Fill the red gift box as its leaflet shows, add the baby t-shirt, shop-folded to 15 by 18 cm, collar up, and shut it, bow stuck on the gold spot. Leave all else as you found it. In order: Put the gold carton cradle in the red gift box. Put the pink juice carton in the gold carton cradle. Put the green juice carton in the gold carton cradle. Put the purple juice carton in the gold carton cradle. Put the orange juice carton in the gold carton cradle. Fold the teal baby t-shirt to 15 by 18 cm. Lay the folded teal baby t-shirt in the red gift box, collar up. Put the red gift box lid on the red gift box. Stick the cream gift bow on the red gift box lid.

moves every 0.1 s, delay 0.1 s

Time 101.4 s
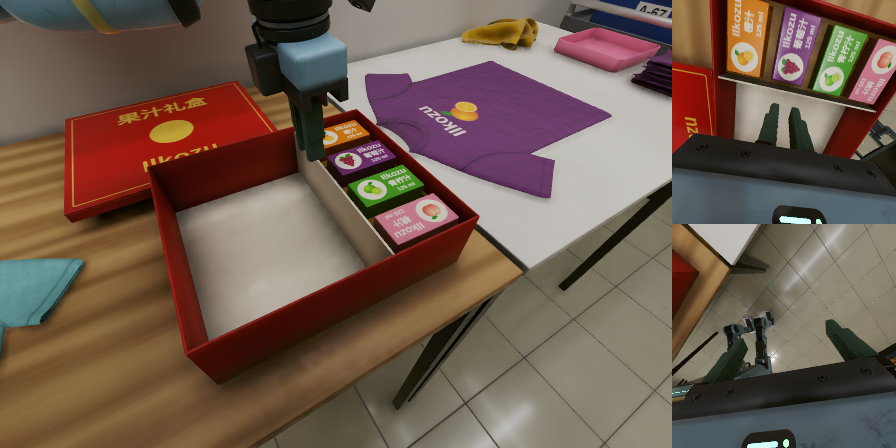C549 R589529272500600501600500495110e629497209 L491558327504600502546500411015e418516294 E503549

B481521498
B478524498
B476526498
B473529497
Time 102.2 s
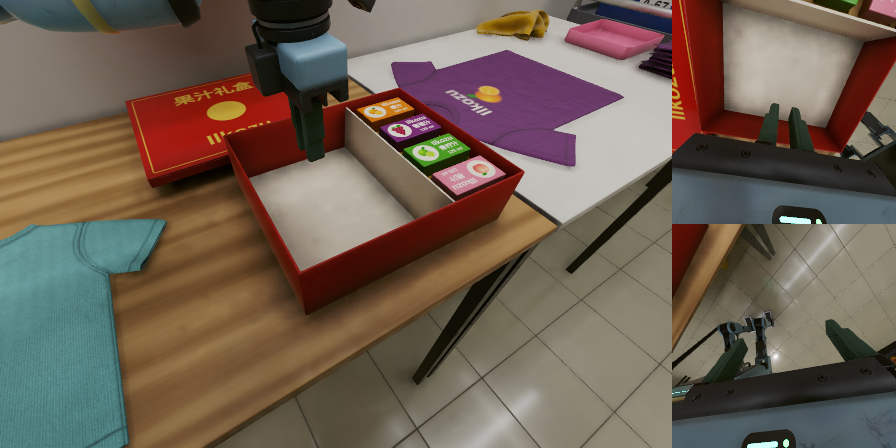C548 R589529272500600501600500495110e628497209 L491558327505600502546500411015e417516293 E503549

B465537497
B465538497
B464539497
B464540496
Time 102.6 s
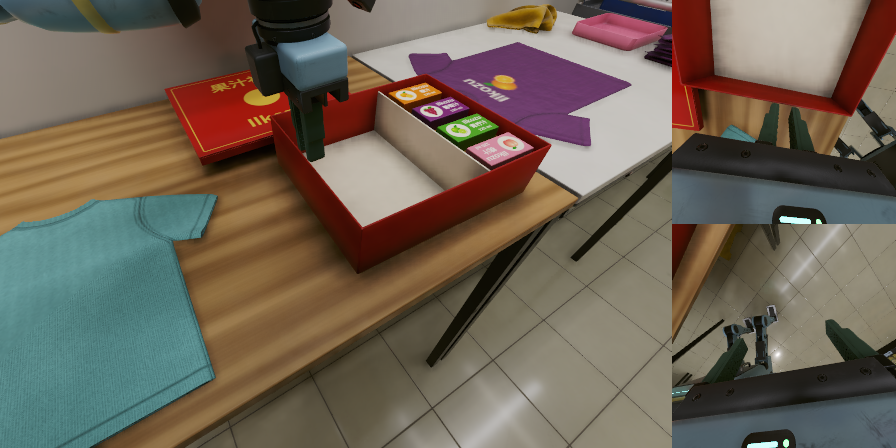C548 R589529272500600501600500495110e628497209 L491558327505600503546500411015e417516293 E503549

B463540496
B464539497
B465538497
B465537497
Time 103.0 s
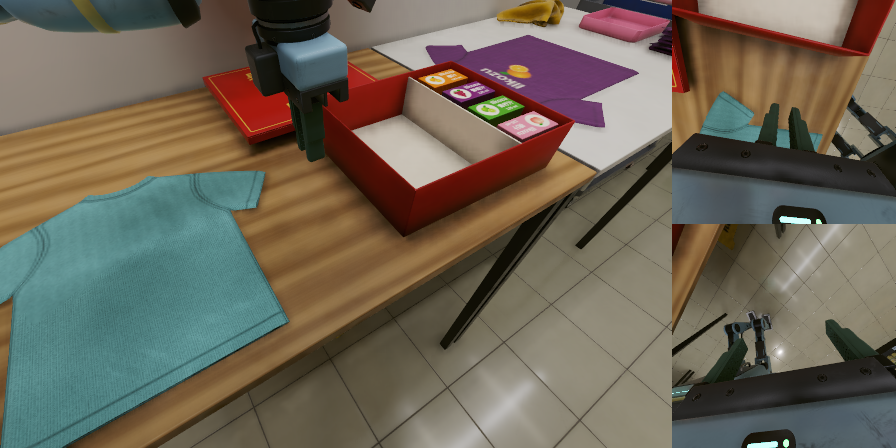C548 R589529272500600501600500495110e628497209 L491558327505600503546500411015e417516293 E503549

B466536497
B468535497
B469534497
B471532497
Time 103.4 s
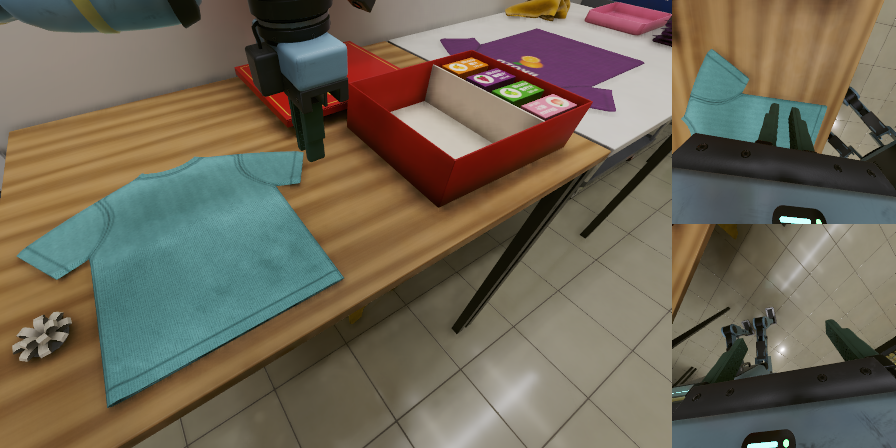C548 R589529272500600501600500495110e630497211 L491558327505600503546500411015e419516295 E503549

B473529497
B475526497
B478524498
B480522498
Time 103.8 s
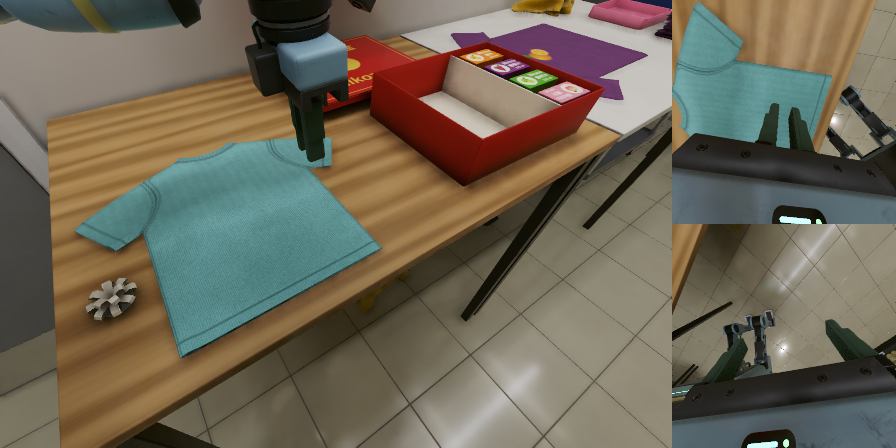C548 R589529272500600501600500495110e629497210 L491558327505600503546500411015e418516294 E503549

B483519499
B486516499
B488512499
B491509499
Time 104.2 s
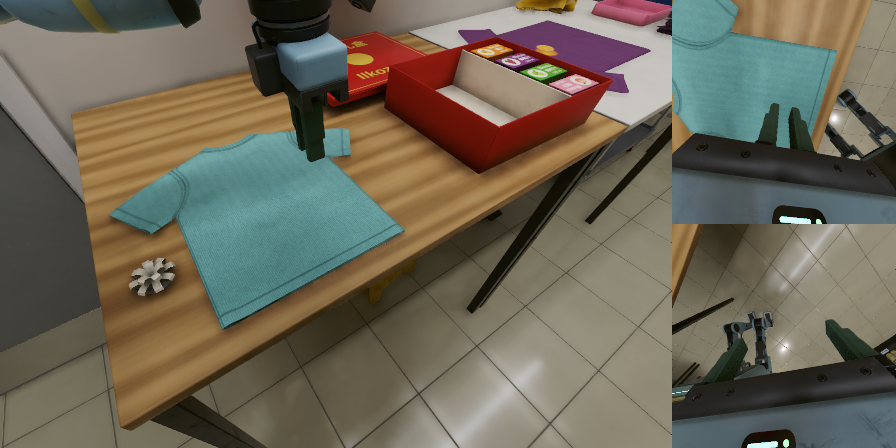C548 R589529272500600501600500495110e630497210 L491558327505600503546500411015e419516294 E503549

B495506499
hold
hold
hold
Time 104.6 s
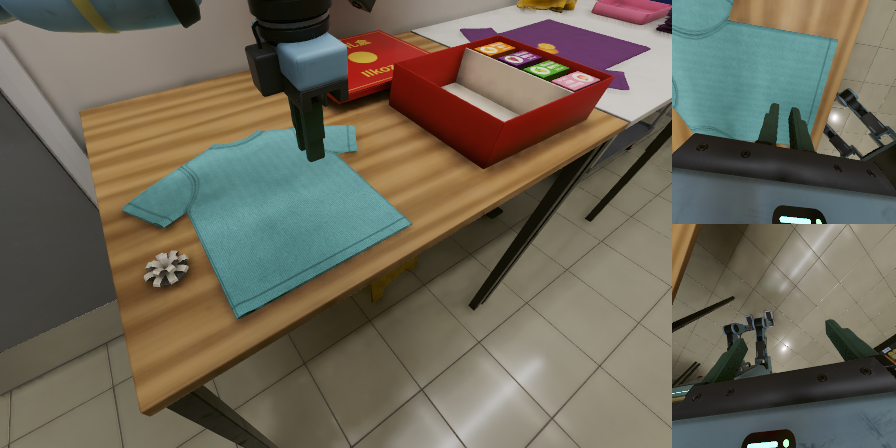C548 R589529272500600501600500495110e630497211 L492558327505600503546500411015e419516295 E503549

hold
hold
hold
hold
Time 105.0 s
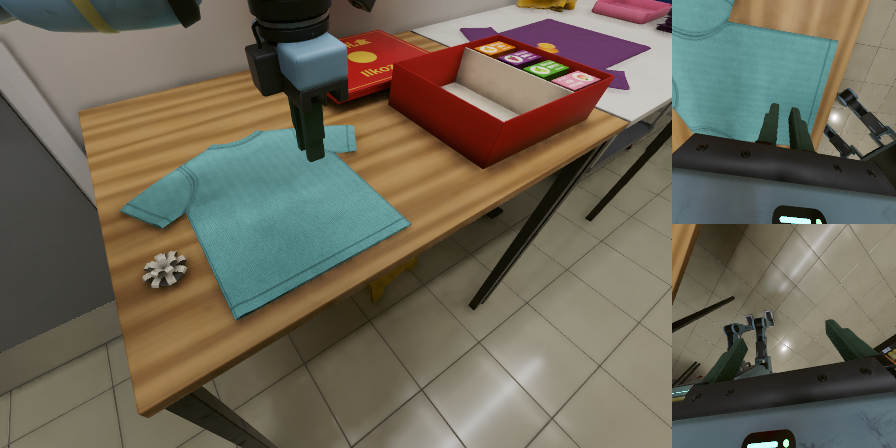C548 R589529272500600501600500495110e630497211 L491558327505600502546500411015e419516295 E503549

L495501500500496500500
L488502501500492500503
L481504502499487500500
L477505502499483500500
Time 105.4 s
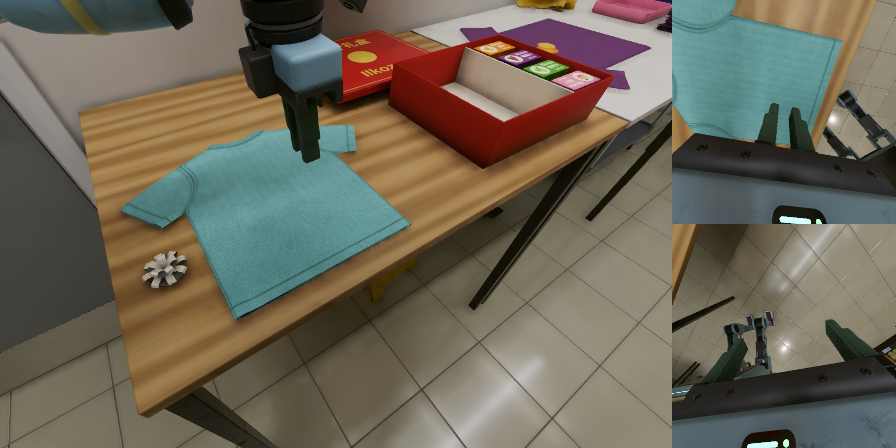C548 R589529272500600501600500495110e630497211 L488559328504600503553500415018e415516294 E503549

L474505502499482500500
L474505502499482500500
L475505502499482501500e481500493
L475505502499482501503e481499492
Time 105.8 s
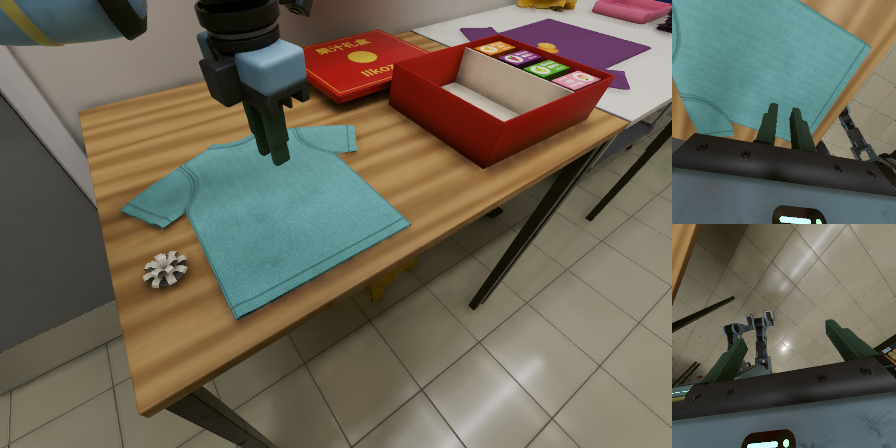C548 R589529272500600501600500495110e630497210 L477561328504600503574499433018e406517291 E503549

L475505502499482500500e481500492
L474505502500482500503
L474505502500482500500
L475505502499481500500
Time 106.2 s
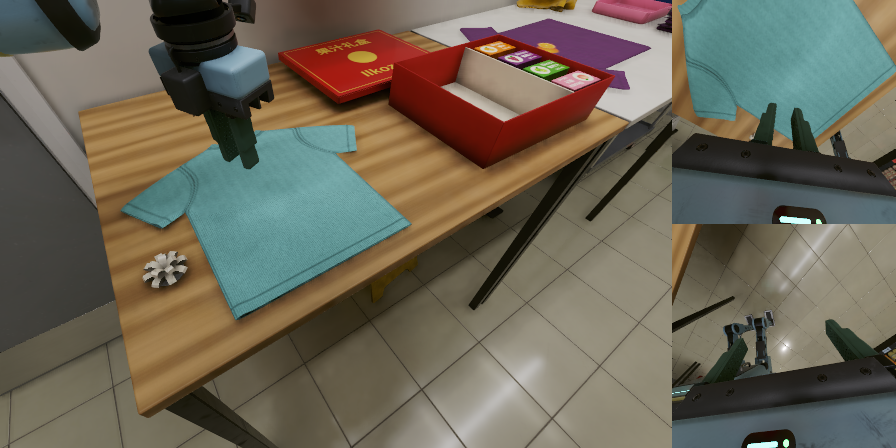C548 R589529272500600501600500495110e630497210 L466563329502600503590499456022e398518288 E503549

L475505502499482500500
L474505502499482501500
L474506502499482501503
L475506502499482500500e485500490
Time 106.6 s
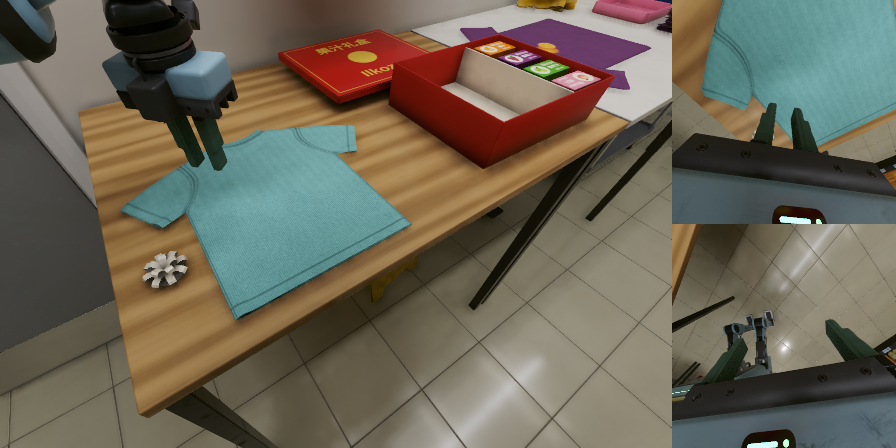C548 R589529272500600501600500495110e630497210 L456565330502600502598499479022e392519285 E503549

L475505502499482500500
L475504502499482500500
L474505501499482500500
L474505502500482500503
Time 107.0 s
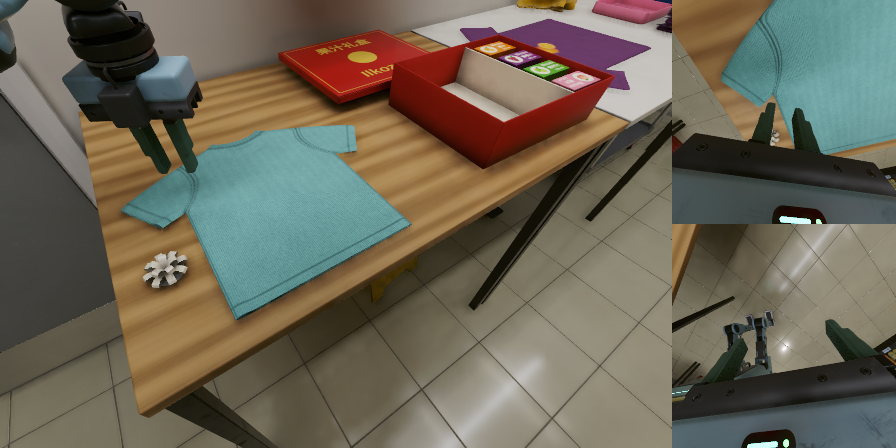C548 R589529272500600501600500495110e630497211 L444568331501600501600499510025e384521280 E503549

L474505502500482501500
L475505502499482501500
L475505502499482500500
L476505502499482500500
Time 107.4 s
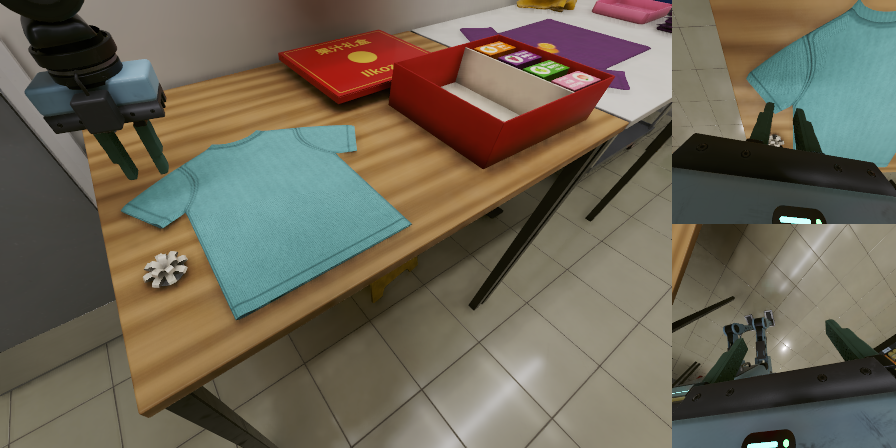C548 R589529272500600501600500495110e630497210 L433570332500600501593500536028e378523276 E503549

L480504501499485500500e492500492
L486503501500490500500
L492501501500495500500
hold
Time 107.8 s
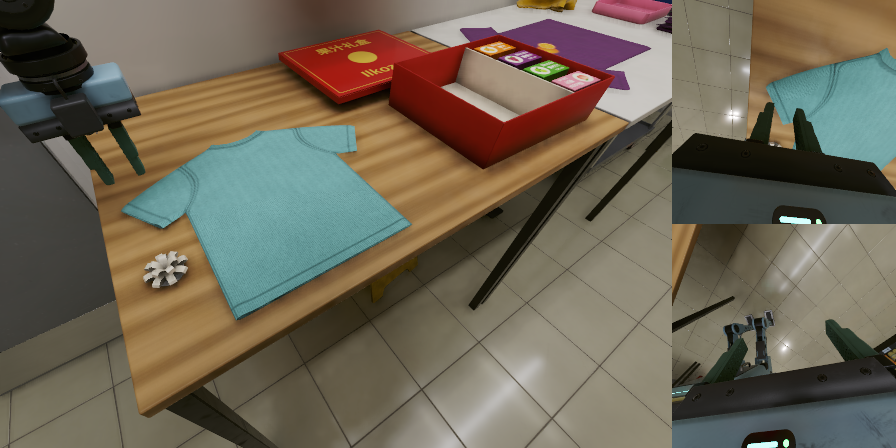C548 R589529272500600501600500495110e630497211 L425572333500600500584500554028e376524273 E503549

L500500500
hold
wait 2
E507496
E527486
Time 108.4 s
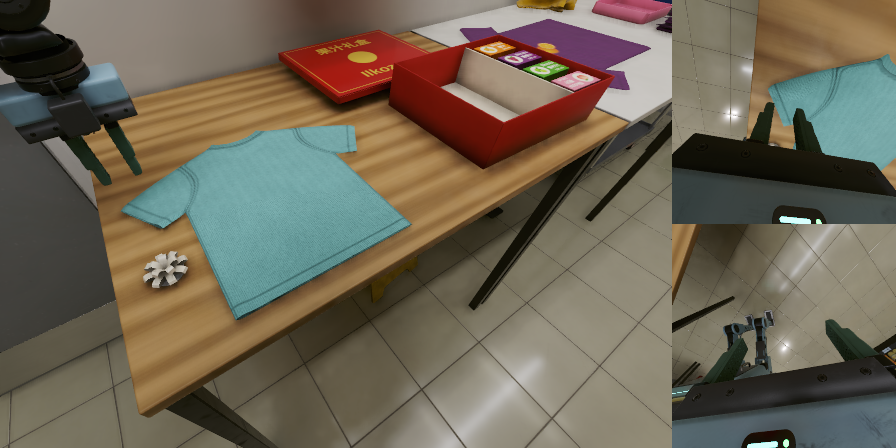C548 R589529272500600501600500495110e630497210 L425572333500600500584500554028e376524273 E503549

E549475
E558470
E546476
hold
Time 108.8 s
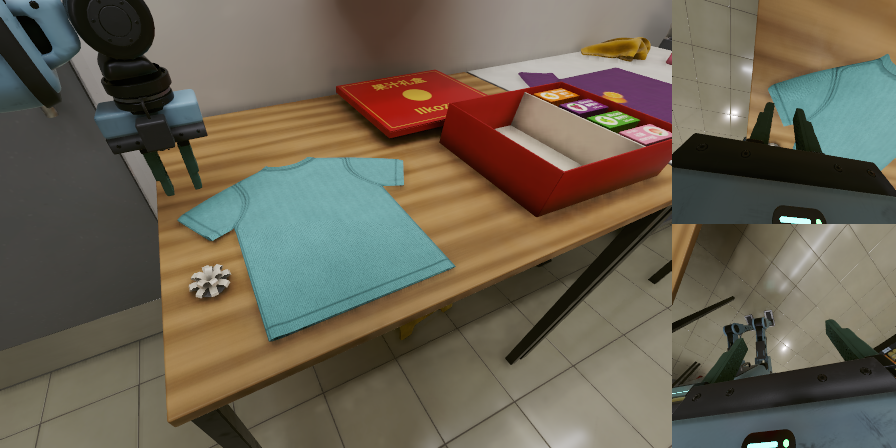C542 R596531251500600501597500474110e623499182 L448574345500600500594500535028e388526297 E515542

hold
hold
hold
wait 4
R500501499500500501500
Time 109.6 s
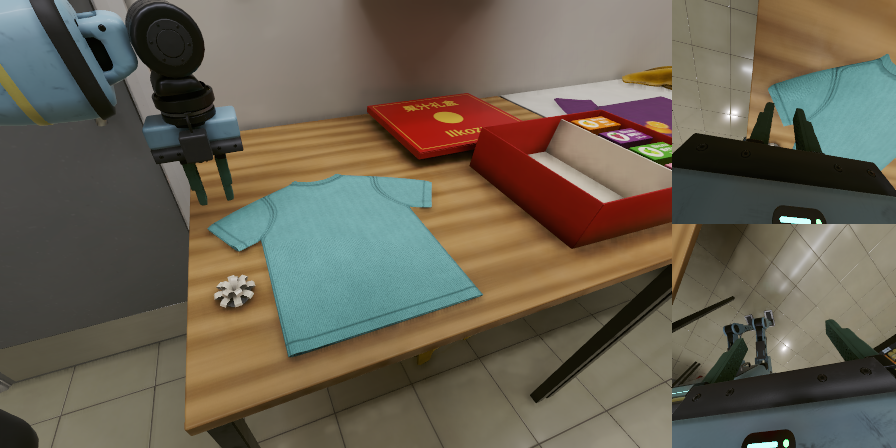C541 R597532247500600501595500470110e621499177 L452575346500600500595500531028e390526301 E517541

R500502498501500503500
R500503497501501505500
R500503496501501507500e504510494
R499504495501500508500e505513492
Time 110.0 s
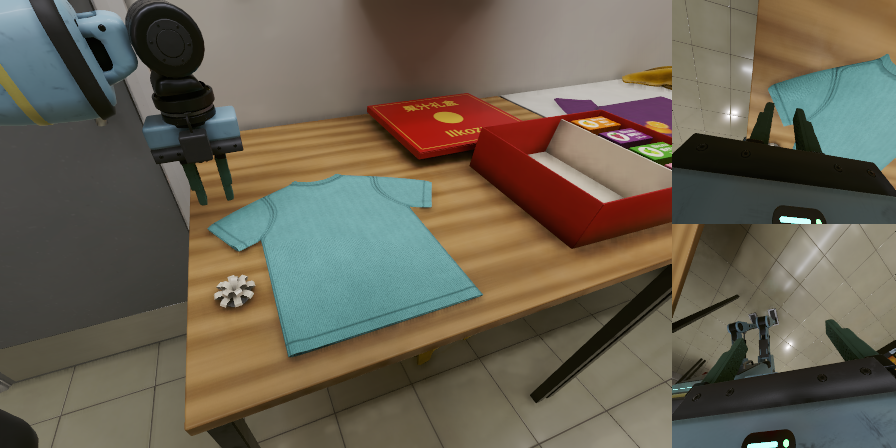C541 R597533246493600502595507470110e623503175 L452574346500600500595500531028e390526301 E517541

R498505495502500510500e508518492
R497507494502500512500e510522492
R496508494503499513500e510525492
R494508495503498514500e510527494
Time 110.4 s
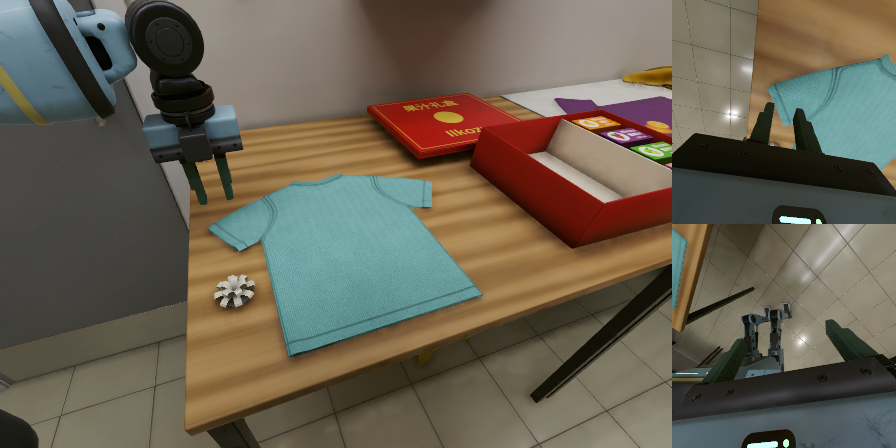C541 R596535243476597505593524471110e627512172 L452574346500600500595500531028e390526301 E517541

R492507496503498516500e511531497
R490507497503497518500e511534499
R487507498503495518500e511536501
R485505499503494519500e510537504
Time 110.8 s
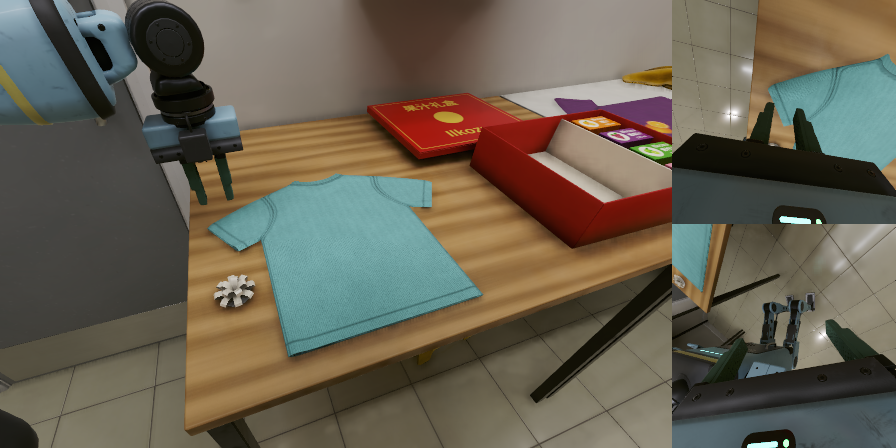C541 R591539242452587508585548477110e632527171 L452574346500600500595500531028e390526301 E517541

R483504500503493520500e510541509
R482503501503491520500e509542515
R480503504503490519500e508541520
R480504508502490517500e506540526
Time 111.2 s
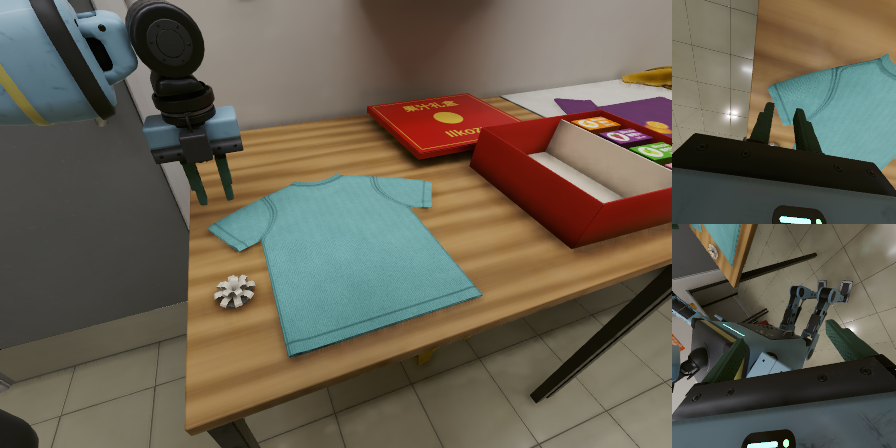C541 R584540243428569504569572490110e636545177 L452575346500600500595500532028e390526301 E517541

R480504512500491514500e504535532
R482506517498493510500e502529535
R484509521497495506500e500522535
R484513525496497502500e498516537
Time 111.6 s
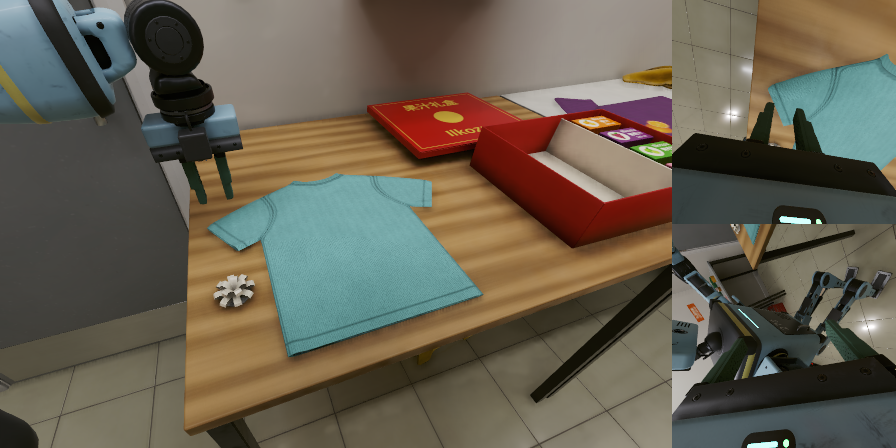C541 R576543249418557494557582495110e636557192 L452574346500600500595500532028e390526301 E517541

R484514528495499498500e497509538
R485515529495500494500e496503538
R484517529495501491500e495500537
R483517529496502490500e494494535
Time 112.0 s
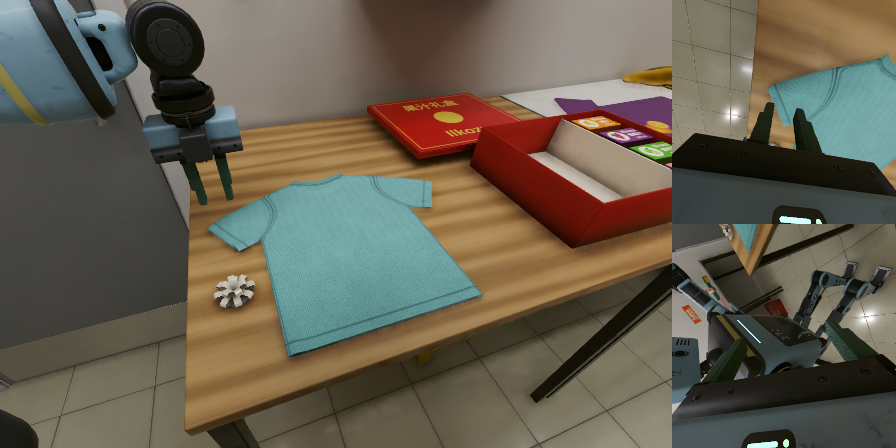C541 R569549262422562488563577490110e635560209 L452574346500600500595500531028e390526301 E517541

R483516528496502489500e493490535
R483515527497502487500e492487534
R483515525498502486500e491484532 L500500500
R484514524498502485500e491481529
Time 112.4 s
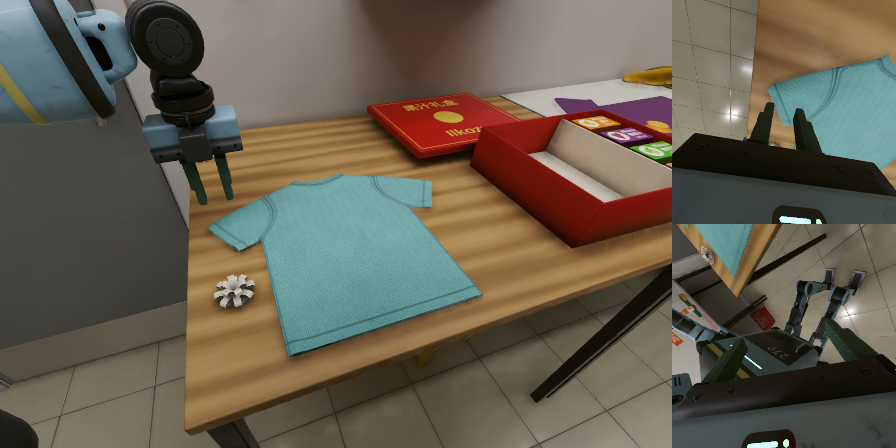C541 R561556274435575487576563484110e631555224 L452574346500600500595500531028e390526301 E517541

R486514523499502484500e489479529
R488513521500502484500e488478527
R490512520501503484500e489477522
R493511519501504484500e489477519
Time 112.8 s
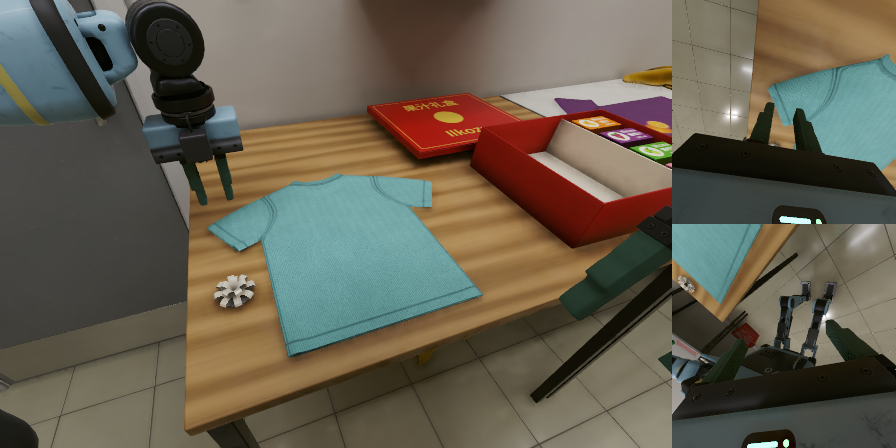C541 R556562283454588487588543481110e626545236 L452574346500600500595500531028e390526301 E517541

R496509517502504484500e488478518
R498508516502503485500e488476515
R500506515503503485500e488477514
R501504514504503486500e489480511
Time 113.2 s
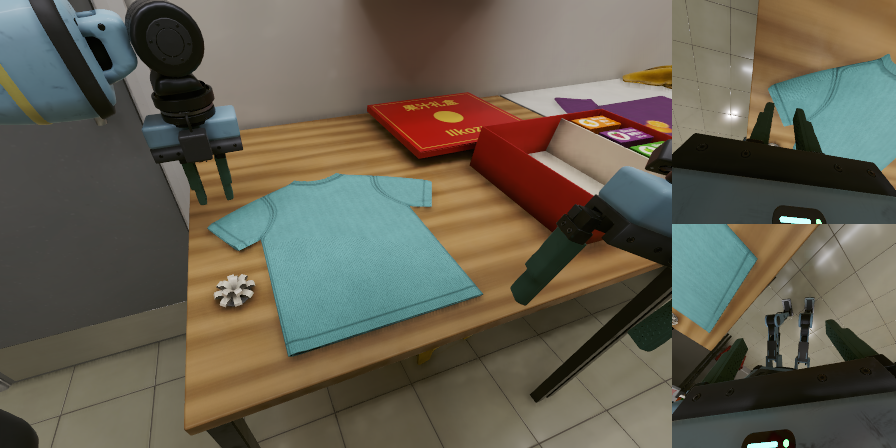C541 R555566291475597492595523477110e621535243 L453575346500600500595500531028e390526301 E517541

R503505513503504487500e490483509
R504502512503503489500e491481506
R504503509503503490500e492485505
R503501508503502492500e493487504
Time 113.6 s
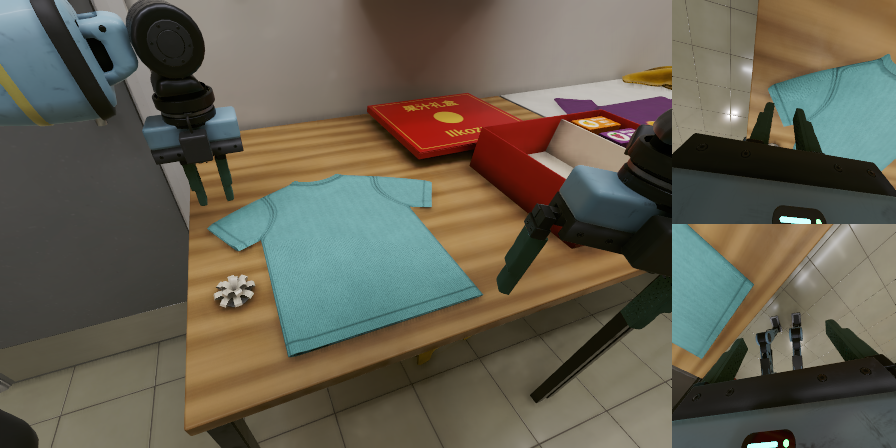C541 R556567295492600497596507472110e617528246 L452574346500600500595500531028e390526301 E517541

R503500507502502494500e494489503
R503500505502502495500
R502500503501501497500
R501500501500500498500
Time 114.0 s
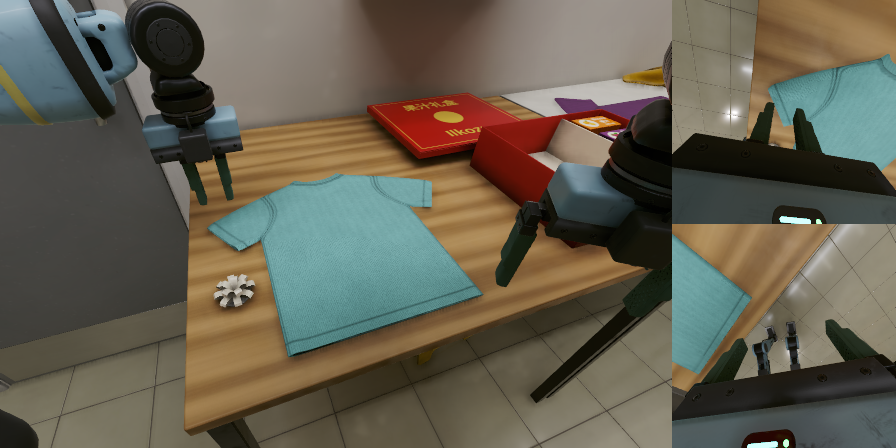C541 R557567298499600500595501470110e615524248 L452574346500600500595500531028e390526301 E517541

hold
hold
R492501500500498500495
R482502500500495501485
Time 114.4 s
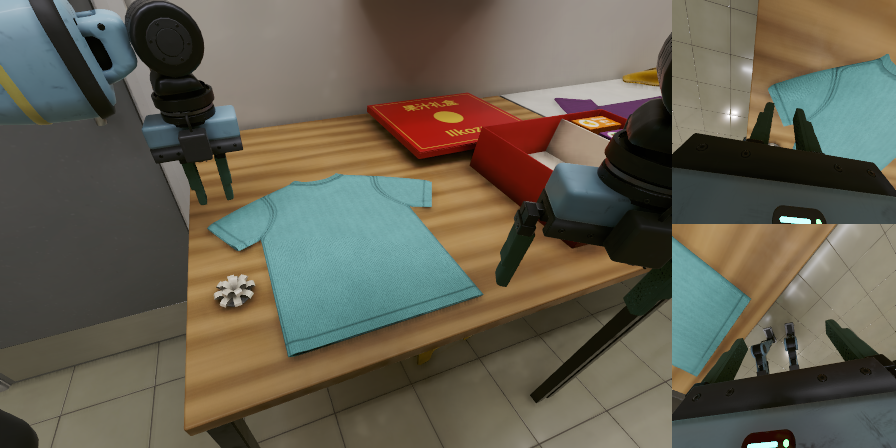C541 R556567298500600500596500471109e614524249 L452574346500600500595500531028e390526301 E517541

R471504500500493501500
R464506499500491500490e481498518
R461506499501490500500e477495519
R461505499501490500490
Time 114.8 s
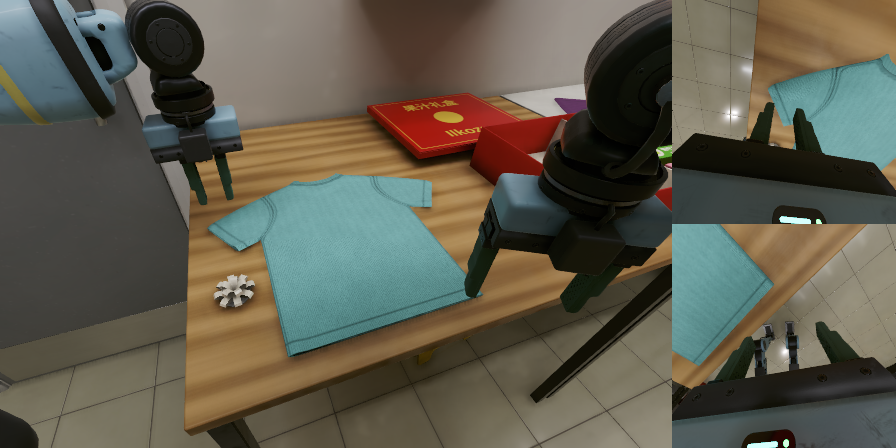C541 R542569298500600500599500484085e606523256 L452574346500600500595500532028e390526301 E517541

R461506499500490500500
R461506500500490500490
R461506500500489500500
R461505499500489501490
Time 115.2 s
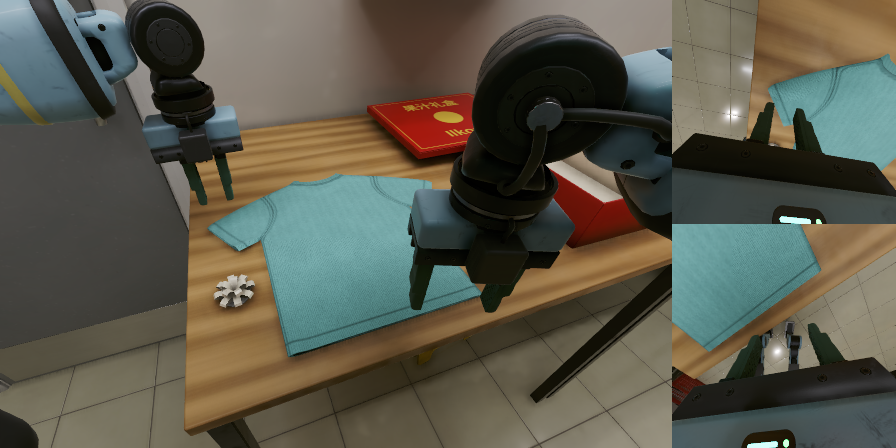C541 R525572297501600500600499499065e594524264 L452574346500600500595500531028e390526301 E517541

R461505499500490501500
R461506500500490500490e468499514
R461506500500490500500
R461505499501490500490
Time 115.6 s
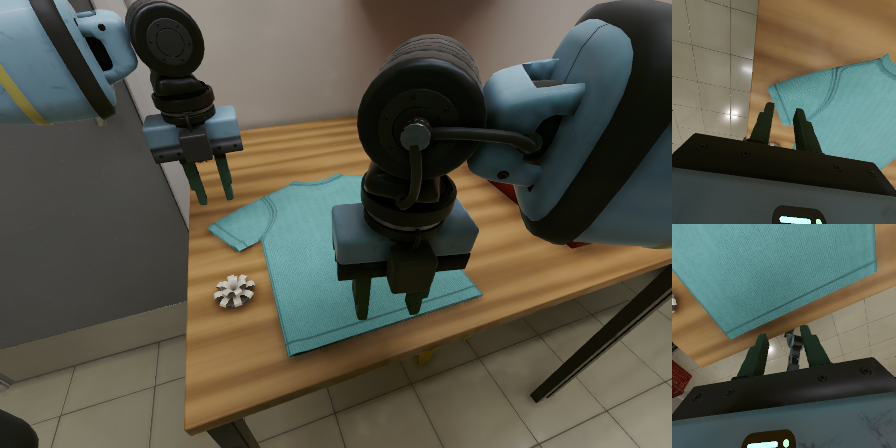C541 R508574297500600500599500515045e580524271 L452574346500600500595500531028e390526301 E517541

R462506499501490501500
R463505500500490501495
R469504500500492500500
R478503499500494500500
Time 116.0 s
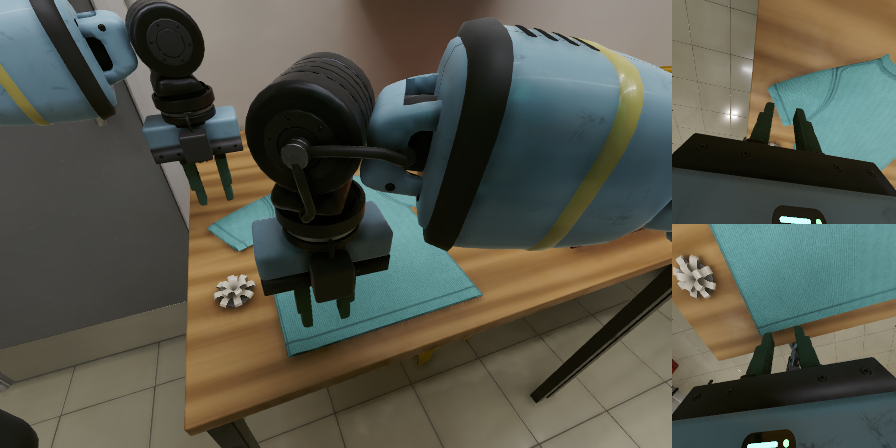C541 R492576297500600500596500529030e566526275 L452574346500600500595500531028e390526301 E517541

R489502500
hold
hold
hold
R499506499 L499508500
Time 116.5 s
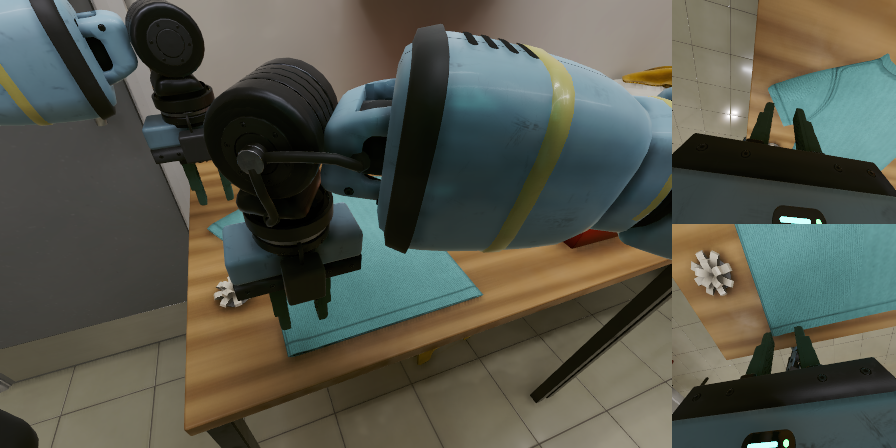C541 R489577297500600500595500531030e563526275 L452574346500600500595500531028e390526301 E517541

R499511499 L499515501
R499514500 L499519501
R499513500 L499519500
R498513500 L499518500
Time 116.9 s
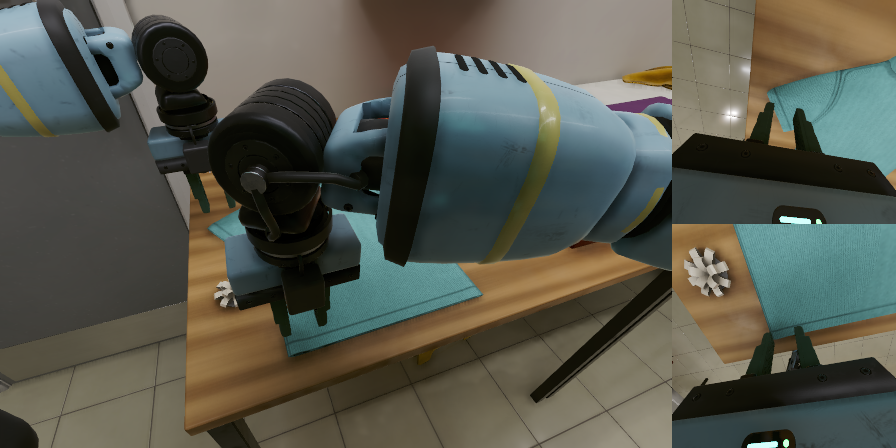C541 R489582297500600500595500531030e563529276 L452581347500600499595500531028e389529301 E517541

R499513500 L499517501
R499513500e499504501 L499515501
R500511500e500500500 L500512500
R500507500e500500500 L500507500
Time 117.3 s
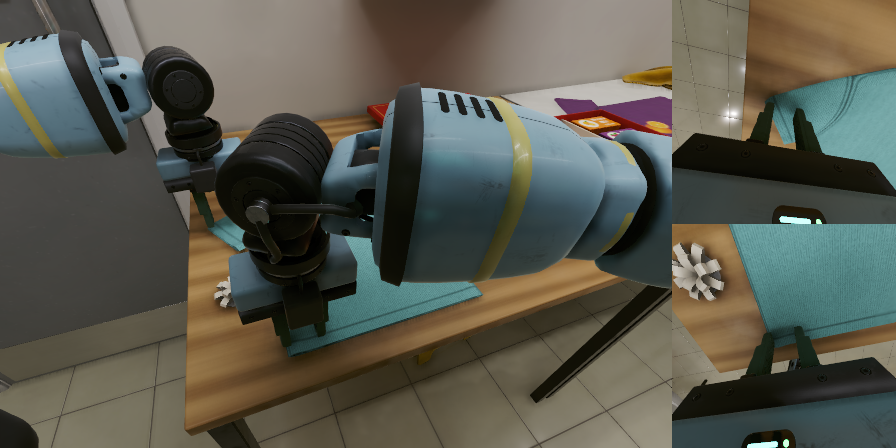C541 R488587297500600500595500531030e563531276 L452588347500600499595500531028e389532301 E517541

R500504500e501504501 L500504500
Re501503500 L500502500
hold
hold
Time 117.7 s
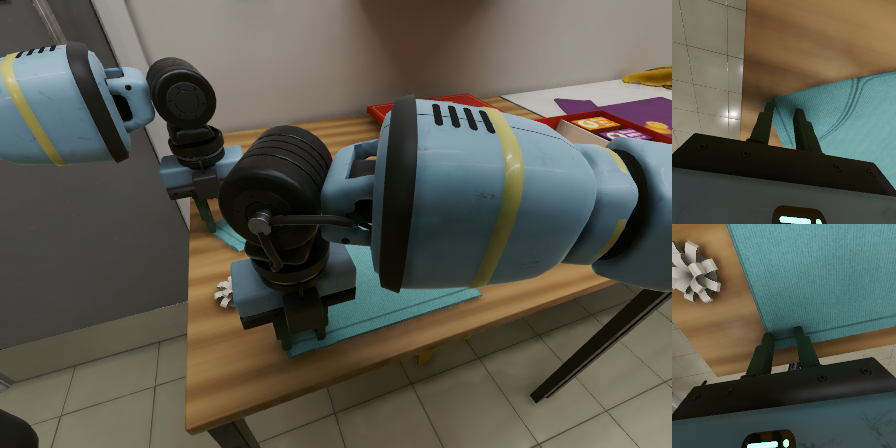C541 R488588297500600500595500531030e563531276 L452589347500600500595500531028e389532302 E517541

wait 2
R500502500
R500501500500499500494 L500501500500500500496
R501501500 L501501501
R502502501500500500490 L502501501500500500496
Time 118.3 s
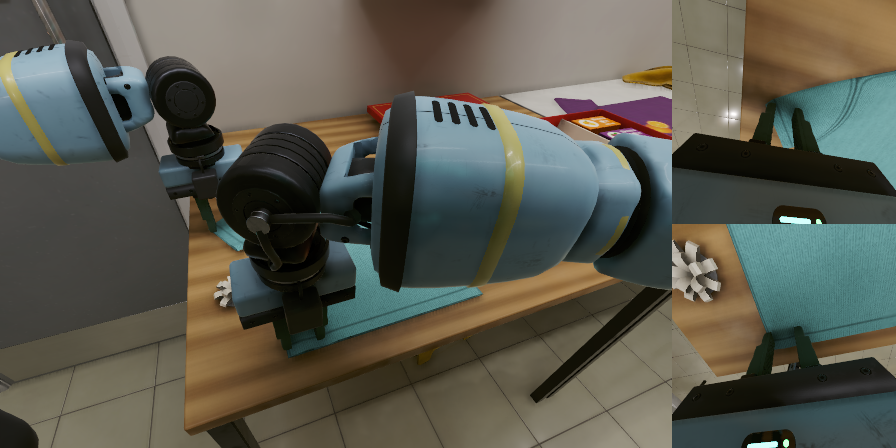C541 R488588297500600500595500532024e563531276 L452589347500600500595500531024e389532301 E517541

R503502501 L503501501
R503501501500500500497 L503501501500500500496
R503502501
R503502501500500500496 L502501501500500500495
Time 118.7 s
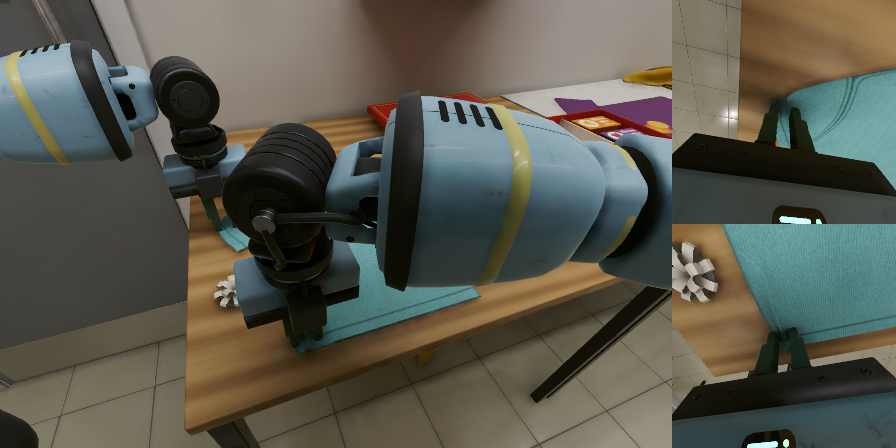C541 R489588297500600500595500531016e564531276 L453589347500600500595500531016e390532302 E517541

R503501501 L502501501
R503502501500500500494 L503501501500500500494
R504502502500500500494 L503501501500500500494e503496501
R504501502 L503501502
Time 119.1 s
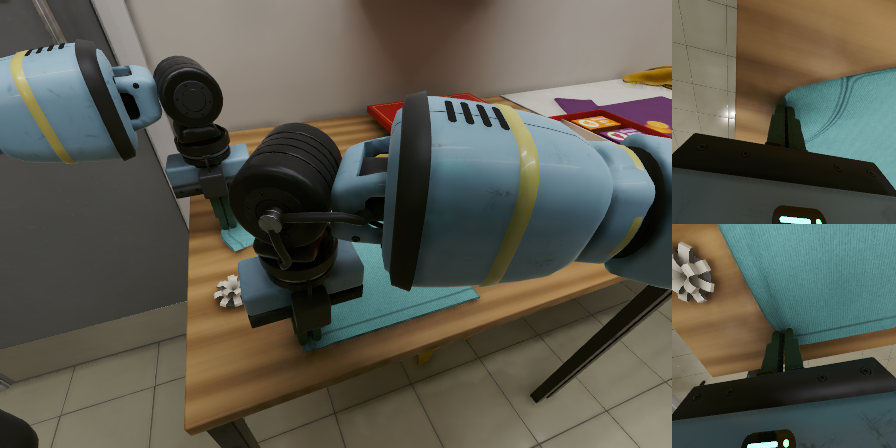C541 R490588297500600501595500532005e565531276 L454589347500600500595500531001e391532303 E517541

hold
hold
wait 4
R501500500 L500498500
R501498500 L501495500
